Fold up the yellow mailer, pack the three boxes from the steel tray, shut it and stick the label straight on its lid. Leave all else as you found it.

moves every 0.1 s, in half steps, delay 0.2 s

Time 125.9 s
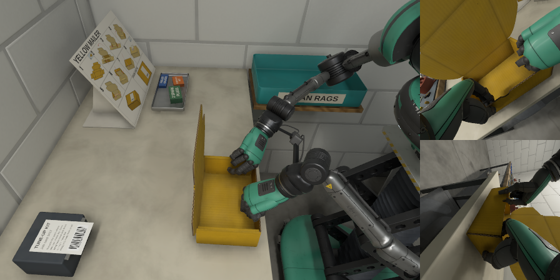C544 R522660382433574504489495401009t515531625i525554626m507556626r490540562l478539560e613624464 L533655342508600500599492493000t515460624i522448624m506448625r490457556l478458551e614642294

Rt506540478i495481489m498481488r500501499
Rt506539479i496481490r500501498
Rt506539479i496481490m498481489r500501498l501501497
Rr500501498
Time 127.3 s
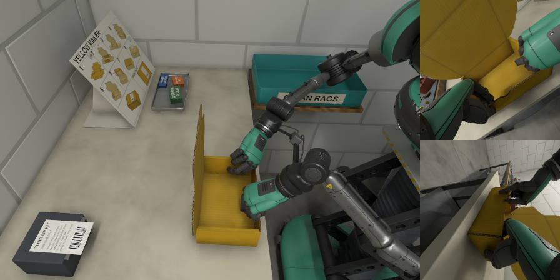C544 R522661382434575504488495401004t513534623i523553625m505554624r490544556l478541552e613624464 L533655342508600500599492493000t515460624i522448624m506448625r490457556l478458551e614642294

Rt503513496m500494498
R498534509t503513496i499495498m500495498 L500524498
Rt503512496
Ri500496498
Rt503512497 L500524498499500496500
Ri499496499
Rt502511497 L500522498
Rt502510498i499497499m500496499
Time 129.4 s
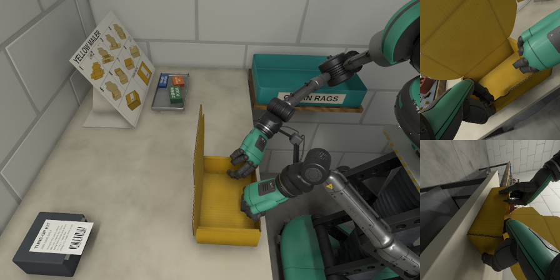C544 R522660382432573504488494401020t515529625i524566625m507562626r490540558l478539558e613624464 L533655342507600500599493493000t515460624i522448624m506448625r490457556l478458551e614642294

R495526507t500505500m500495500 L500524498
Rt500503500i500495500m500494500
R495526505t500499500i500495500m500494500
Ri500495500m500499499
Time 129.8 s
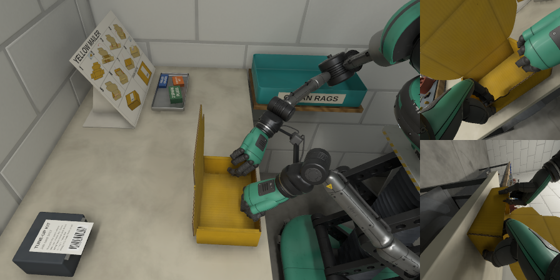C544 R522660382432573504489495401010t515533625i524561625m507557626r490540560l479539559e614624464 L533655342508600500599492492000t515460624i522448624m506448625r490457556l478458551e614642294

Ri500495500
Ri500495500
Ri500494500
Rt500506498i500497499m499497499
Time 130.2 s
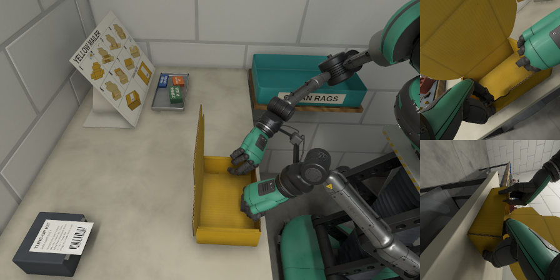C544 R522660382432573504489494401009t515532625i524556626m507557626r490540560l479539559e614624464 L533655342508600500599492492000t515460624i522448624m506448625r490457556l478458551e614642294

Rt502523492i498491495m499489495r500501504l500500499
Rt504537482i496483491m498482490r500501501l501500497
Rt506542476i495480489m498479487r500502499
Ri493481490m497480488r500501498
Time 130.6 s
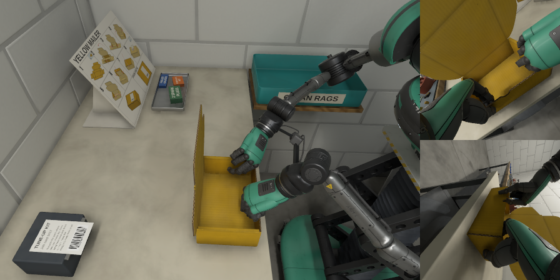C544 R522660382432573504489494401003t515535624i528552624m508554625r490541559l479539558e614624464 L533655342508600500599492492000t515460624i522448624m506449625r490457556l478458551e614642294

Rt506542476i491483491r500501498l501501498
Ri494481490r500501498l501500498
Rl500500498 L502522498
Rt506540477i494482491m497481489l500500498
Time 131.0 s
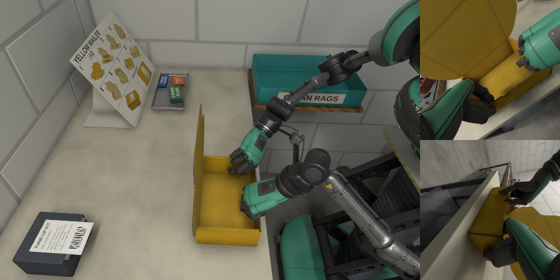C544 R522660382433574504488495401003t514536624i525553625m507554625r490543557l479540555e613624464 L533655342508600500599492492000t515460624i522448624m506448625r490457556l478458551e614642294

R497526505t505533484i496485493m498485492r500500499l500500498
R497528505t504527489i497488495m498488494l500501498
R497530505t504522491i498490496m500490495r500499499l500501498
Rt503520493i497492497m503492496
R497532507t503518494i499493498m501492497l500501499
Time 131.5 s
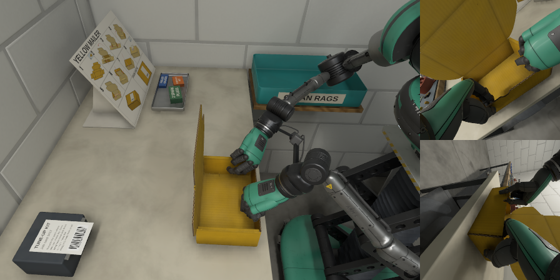C544 R522660382433574504488495401004t514535624i523553625m505554625r490544556l478540552e613624464 L533655342508600500599492492000t515460624i522448624m506448625r490457556l478458551e614642294

R497532507t503517495i499494498m500493497l500501499
R497534507t503516495i499494498m500494497
Rt503515496i499495498
hold
Rt503514496m499495498
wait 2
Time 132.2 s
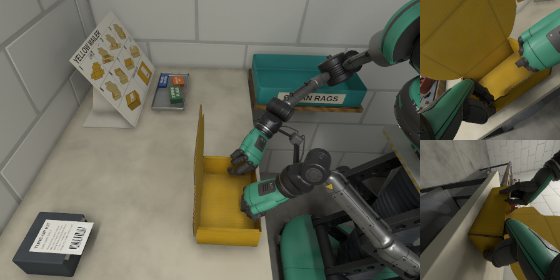C544 R522661382433574504488495401005t514534625i523553625m506554625r489544555l478541551e613624464 L533655342508600500599492492000t515460624i522448624m506448625r490457556l478458551e614642294

R494504501500500500500m500495498
hold
R494504499 L500522498
Rt502514496
R496504501500500500500
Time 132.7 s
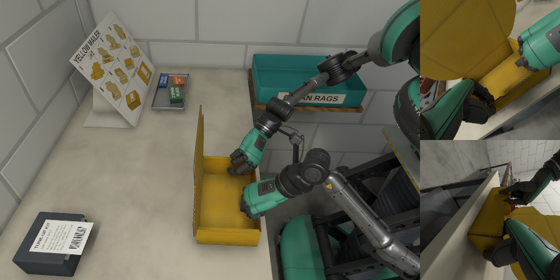C544 R521660382433574504488495401005t514534625i523553625m506554625r490543556l478541551e613624464 L533655342508600500599492493000t515460624i522448624m506449625r490457556l478458551e614642294

R498502498
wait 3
Rt502513496i499496498
Rt501506498i500498499m500498499
Rt500499500i500501500m500501500
Rt500499500
Rt500499500i500502500m500502500
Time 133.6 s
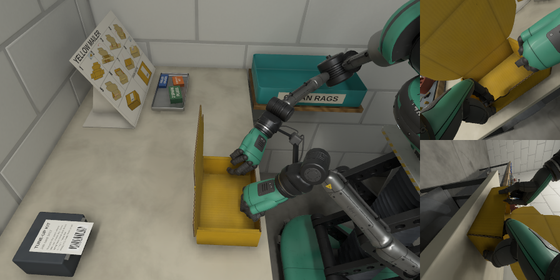C544 R521660382433574504488495401007t514532625i523554625m506555625r490543556l478541551e613624464 L533655342508600500599492493000t515460624i522448624m506449625r490457556l478458551e614642294

Rt500498500i500503500m500503500
Rt500496500i500504500m500504500
Rt501492499i501513500m500510500r500498504l500500503
Rt501494499i501516500m500510500r500499504l501499503
R498502500t501497500i500515500r500498507l501498506
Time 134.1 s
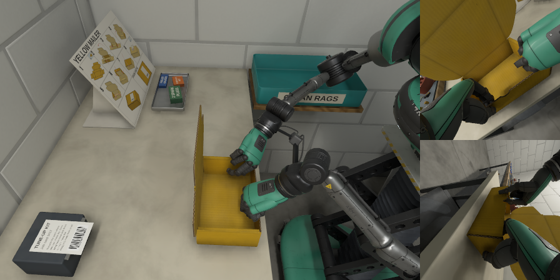C544 R521660382433574504488495401014t514529625i523557625m506559625r490543556l478541551e613624463 L533655342508600500599492493000t515460624i522448624m506449625r490457556l478458551e614642294

Ri499510499
Ri499505500r500499505l500500503
Ri500498501r500500505l500500502
Ri500494501r500500506
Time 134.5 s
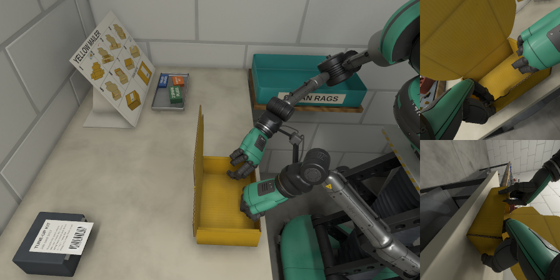C544 R522660382432574504489495401032t515525625i523575624m506568625r490541562l478539557e613624464 L533655342508600500599492493000t515460624i522448624m506449625r490457556l478458551e614642294

Rr500500507
Ri500496500r500500507l501500501
Rr500500507
hold
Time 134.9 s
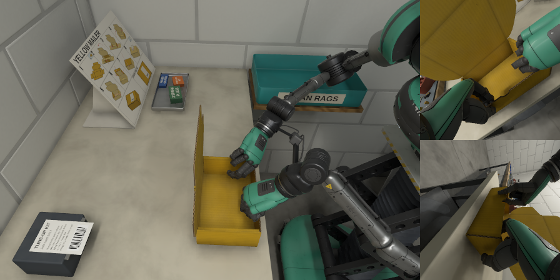C544 R522659382432573504489495401029t515525625i523569625m506568625r490540565l478539558e613624464 L533655342508600500599492493000t515460624i522448624m506449625r490457556l478458551e614642294

R494508501502500491500t500497500i500504500m500504500
R493500505501500473500t500492500i500508500m500509500 L502520498
R494486509498502460500r501501504
R497466507493508454500
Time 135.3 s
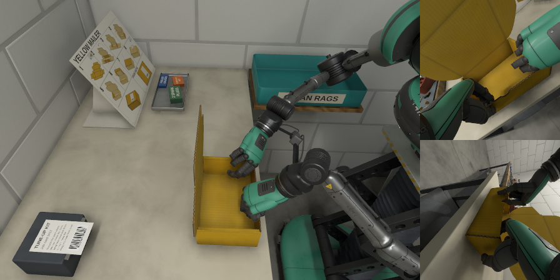C544 R522659382440580504488496401038t515520625i523574625m506574625r490540569l479539559e611623464 L533655342508600500599492493000t515460624i522448624m506449625r490457556l478458551e614642294

R500450500489516455500
R504446499488524458500r500500496
R501448504488530461500
R499446516487534466500r499500496
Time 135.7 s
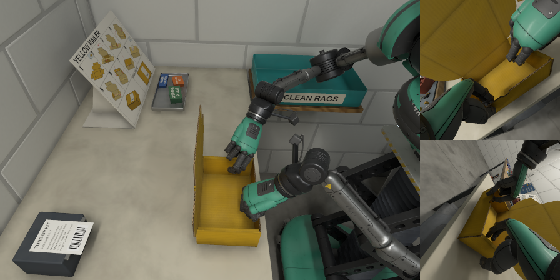C544 R523652383463593504478495403045t515517625i523576625m506577625r491540570l479539559e603620463 L533655342508600500599492492000t515460624i522448624m506449625r490457556l478458551e614642294

R494442532490538469500
R490436553491540475500
R485434568493542477500
R481432579494542479500
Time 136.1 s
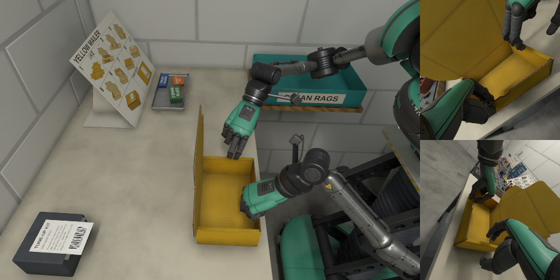C544 R524640389484599503453495412045t515517625i523576625m506577625r490540567l479539559e600617463 L533655342508600500599492492000t515460624i522448624m506449625r490457556l478458551e614642294

R480434577496540480500
R482444567497534484500
R485458550498526488500
R491478526498514492500
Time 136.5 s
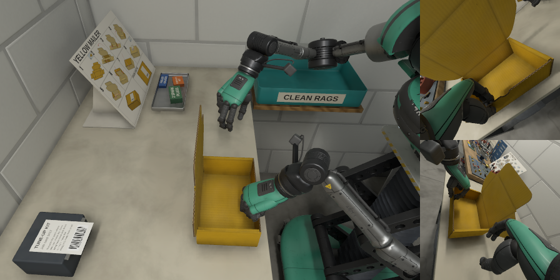C544 R521627404498600501431500428045t515517625i523576625m506577625r490540566l479539559e599611468 L533655342508600500599492492000t515460624i522448624m506449625r490457556l478458551e614642294

hold
hold
L502512498
L502504498
L502504500
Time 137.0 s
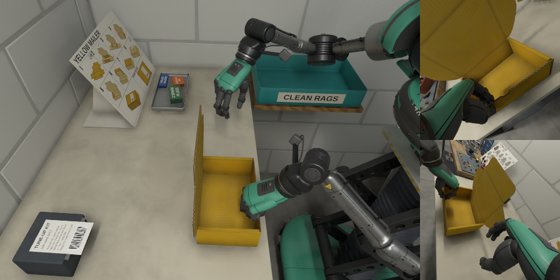C544 R520624407501600500426501432045t515517625i523576625m506577625r490540566l479539559e599609469 L533655342508600500599492492000t515460624i522448624m506449625r490457556l478458551e614642294

hold
hold
B500499500
B503492500
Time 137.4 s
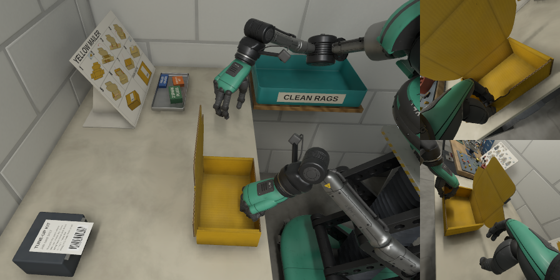C544 R520625407501600501426502432045t515517625i523576625m506577625r490540566l479539559e599609469 L533655342509600499599491493000t515460624i523448624m506448625r490457556l478458551e614642294

L502504500 B508479500
R499502504500500500500 B513463500
L498504511 B517450499
B520443499
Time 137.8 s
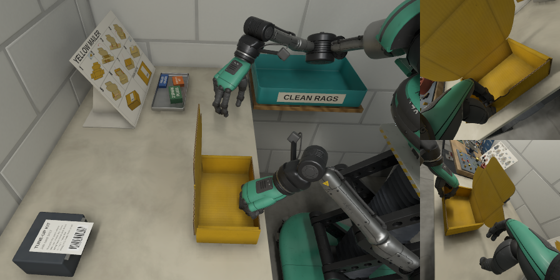C544 R518624412501600502427502432045t515517625i523576625m506577625r490540566l479539559e596609476 L531655347509600500599491493000t515460624i522448624m506449625r490457556l478458551e612642301

B521443499
B518449500
B514460500
B509475500
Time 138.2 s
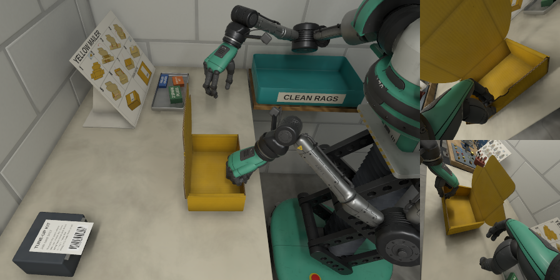C544 R510625440502600501426501432045t515517625i523576625m506577625r490540566l479539559e590609499 L523655374509600499599491493000t515460624i522448624m506449625r490457556l478458551e605642324

hold
hold
hold
hold
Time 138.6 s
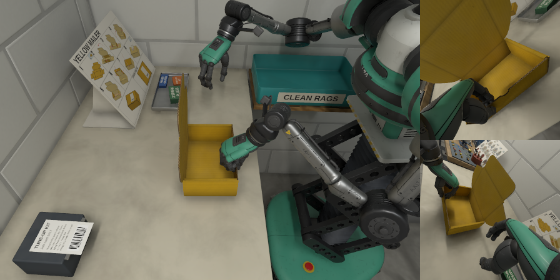C544 R509625443501600501426502432045t515517625i523576625m506577625r490540566l479539559e588609505 L522655378509600500599491492000t515460624i523448624m506449625r490457556l478458551e603642330

hold
hold
hold
hold
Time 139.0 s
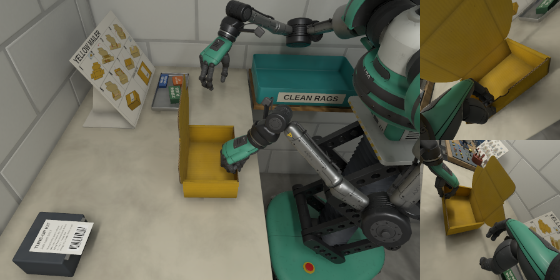C544 R509625444501600501426502432045t515517625i523576625m506577625r490540566l479539559e588609505 L522655378509600499599491492000t515460624i522448624m506449625r490457556l478458551e603642330

L500500498500500500500
R500498500 L500498500
R500496500e492510502 Le492512502
Re488518502 L500498500e485524505
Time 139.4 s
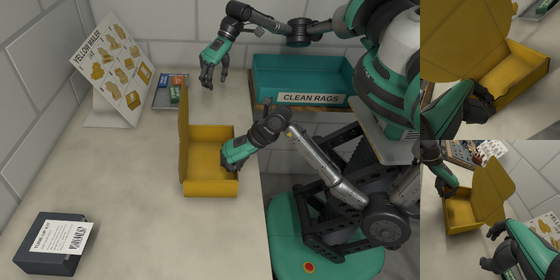C544 R509625443501600501426502432045t515517625i523576625m506577625r490540566l479539559e588609505 L522655378509600499599491492000t515460624i523448624m506449625r490457556l478458551e603642330

R500502500e484526503 Le481534506
Re486522503 L498500498e483528505
R500502500 L500500500e489520504
R500498498
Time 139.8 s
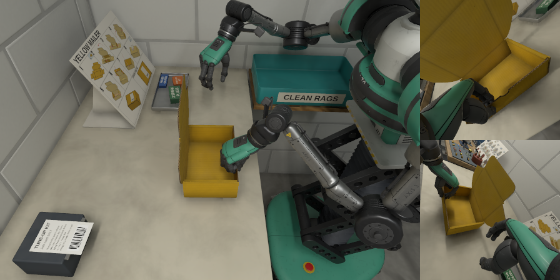C544 R509625444501600501426502432045t515517625i523576625m506577625r490540566l479539559e585613505 L522655378509600499599491492000t515460624i522448624m506449625r490457556l478458551e600647331

hold
hold
hold
hold
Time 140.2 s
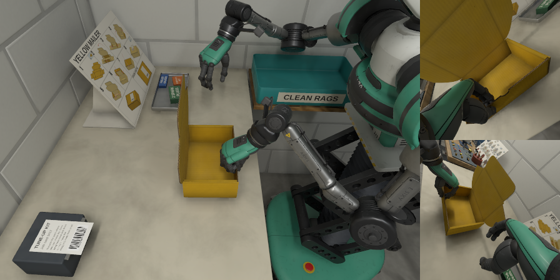C544 R509624443501600501426502432045t515517625i523576625m506577625r490540566l479539559e585614505 L522655378509600499599491492000t515460624i523448624m506449625r490457556l478458551e599648331

Lt504464480i497516492m498518489
Lt501484494i499507497m499508496
Lt500501500i500499500m500499500
Lt500501500
Lt500501500i500498500m500498500
Lt500501500i500498500m500498500
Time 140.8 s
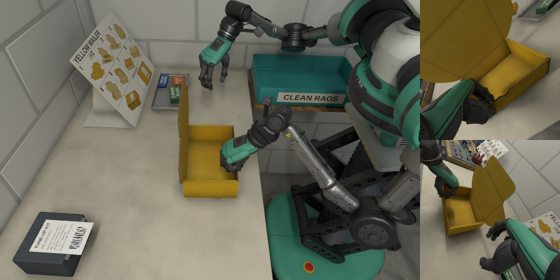C544 R509625443501600501426502432045t515517625i523576625m506577625r490540566l479539559e585614505 L522655378509600499599491492001t515462625i523446625m506447625r490457556l478458551e599648331

Lt500504500i500496500m500495500
L500500500t500510500i500489501m500488500r500501502l500501501
Lt500514500i500485501m500485500r500502506l500502505
Lt500511500i501489501r500502505l500502504
Lr500502504l501501506
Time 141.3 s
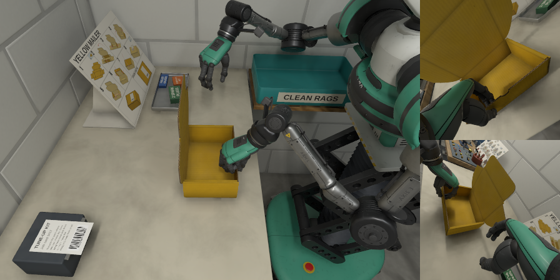C544 R509625443501600501426502432045t515517625i523576625m506577625r490540566l479539559e585614505 L522655378509600499599491492015t515468625i523438625m506439625r490458557l478459551e599648331

Lr500502504
Ll501500504
Lr500500502l500500502
Lr500500502
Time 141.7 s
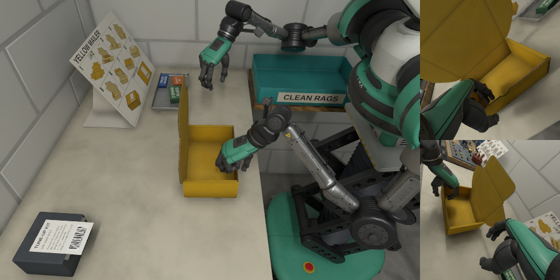C544 R509625443501600501426502432045t515517625i523576625m506577625r490540566l479539559e585614505 L522655378509600499599491492032t515477625i524430626m506430625r490461563l479461558e599648331

Lr500499501l500500501
Lr500499501
Lr500499501
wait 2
R470510532505508503500t500496500i500504500m500504500 L502456491
R439520563507514507500t500493500i500508500m500507500 L504414479e451484491
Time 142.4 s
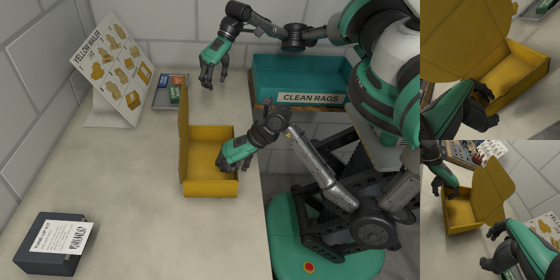C544 R509625443501600501426502432045t515517625i523576625m506577625r490540566l479539559e585614505 L522655378509600499599491492032t515477625i524430626m506430625r490460566l479461560e599648331

R420526583509518506500m500507500 L503402451500506502500e448476463
R418528583510520508500 L499424423502514502500e473478444
R418528581512520508500 L487450405505530505500e503486440
R420526579512520508500 L475470403506542509500
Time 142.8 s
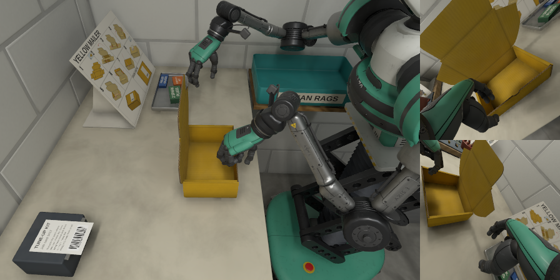C544 R493630460497600507418502443059t514510625i523584625m506584625r490540566l479539559e583613505 L522638367507600500599493486032t515477625i524430626m506430625r490460566l479461560e592645325

R418526581510518510500 L466486407506550511500
R418528581510518510500 L460492412507552513500
R422538578510518508500 L461494414509552513500
R430548569510518508500 L461494414509552513500
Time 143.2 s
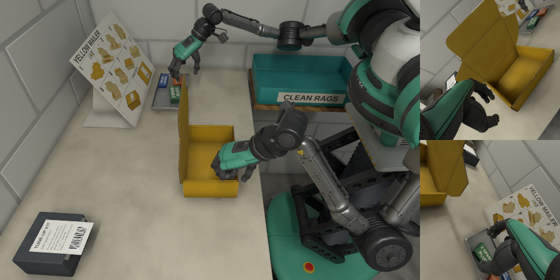C544 R477635476494599515411501454059t514510625i523584625m506584625r490540566l479539559e579611502 L515635349500600503588501453032t515477625i524430626m506430625r490460566l479461560e595642315

R456560545507512507500 L461494414509552513500
R481562520 L461494416507550513500e472474473
R496544503 L466494429506544511500
R500518500 L475494444504534509500
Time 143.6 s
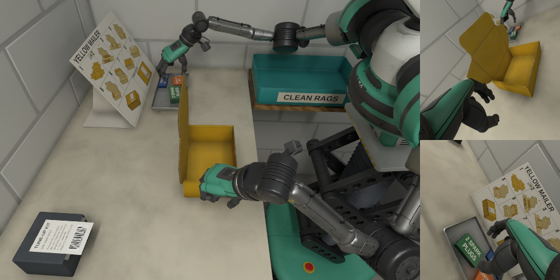C544 R469645484492598519408500460059t514510625i523584625m506584625r490540566l479539559e576612499 L508634334495600508570510429032t515477625i524430626m506430625r490460566l479461560e592637307

L486496468503520506500
hold
L500500500
hold
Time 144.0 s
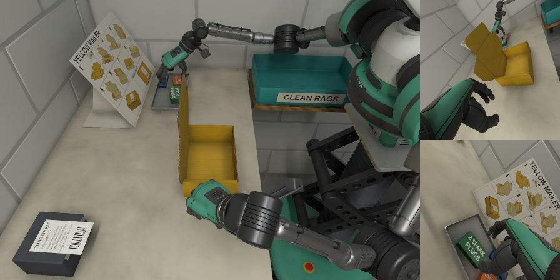C544 R469648484492598519408500460059t514510625i523584625m506584625r490540566l479539559e576613498 L504633327492599512557515419032t515477625i524430626m506430625r490460566l479461560e588634305

R500500500
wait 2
R502498500 L502502500
R502498502
hold
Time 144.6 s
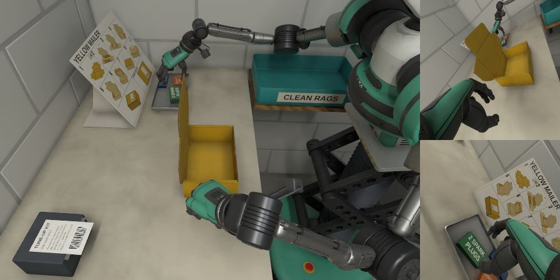C544 R469648484492598519408500460059t514510625i523584625m506584625r490540566l479539559e576613498 L504633327492599512557514419032t515477625i524430626m506430625r490460566l479461560e589634305

hold
hold
R500504498490508502500
R500508498483516505500
R500512498477520507500
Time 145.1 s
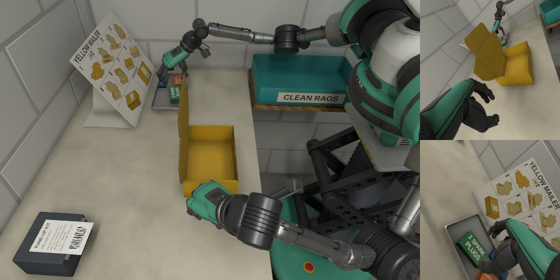C544 R469648484491598517408499461059t514510625i523584625m506584625r490540566l479539559e576614499 L504633327492599512557514419032t515477625i524430626m506430625r490460566l479461560e589634305

R498512500477520509500
R498520498477520507500
R500530498479518506500 L500500500
R500534498487512505500
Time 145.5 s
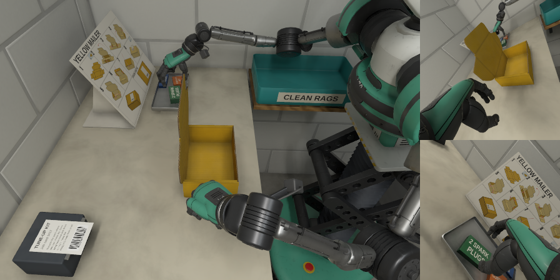C544 R468652483488599501403488477059t514510625i523584625m506584625r490540566l479539559e580617499 L504633327492599512557514419032t515477625i524430626m506430625r490460566l479461560e589634305

R500532500
R500526500
R502520500
R500512500
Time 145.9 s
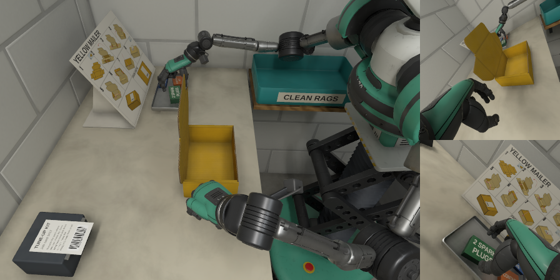C544 R468658483486599497403486481059t514510625i523584625m506584625r490540566l479539559e582620498 L504633327492599512557514419032t515477625i524430626m506430625r490460566l479461560e589634305

hold
R494500499
R489498496
R487498496
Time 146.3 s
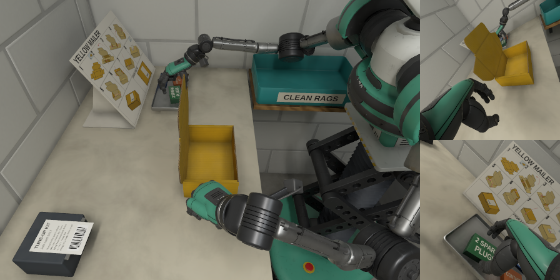C544 R468659483486599498403486481060t514510625i523584625m506584625r490540566l479539559e581621497 L504633327492599512557514419032t515477625i524430626m506430625r490460566l479461560e589634305

R487498498
R492490500
R498486498504500497500
R505498495524502489500
